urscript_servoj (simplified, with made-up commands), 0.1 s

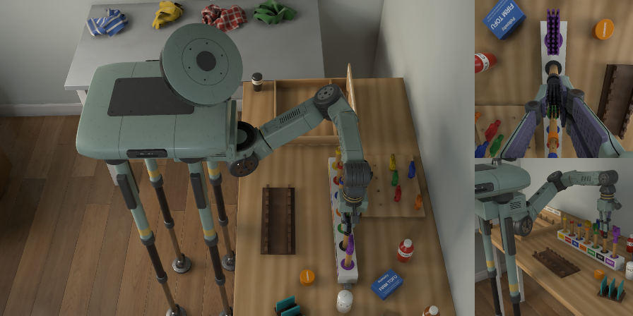R joints -22 114 73 106 62 98 1, 577 -261 192, 0 0 -100, -100 0 0, 13. Torso joints 615. Base. Camera 363 -1213 1680, -8 63 -77, 100 3 -7
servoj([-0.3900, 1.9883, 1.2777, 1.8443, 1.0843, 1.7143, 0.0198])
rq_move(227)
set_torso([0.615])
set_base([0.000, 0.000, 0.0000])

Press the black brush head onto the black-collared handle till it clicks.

servoj([-0.3902, 1.9808, 1.2874, 1.8526, 1.0917, 1.7057, 0.0177])
rq_move(239)
set_base([0.000, 0.000, -0.0001])
